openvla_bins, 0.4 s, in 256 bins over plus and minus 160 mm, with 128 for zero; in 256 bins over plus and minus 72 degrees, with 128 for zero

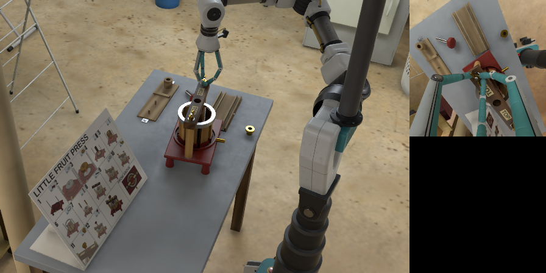R -2 -199 1953, -8 74 67, 22 66 -71, 17, tips 0 -19 199, 11 4 199, 3 15 196. Base. Camera 1378, 7 -75 -66

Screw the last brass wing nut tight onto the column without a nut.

128 125 128 132 89 93 48 128 121 130 141 135 131 115 133 130 128 128 128
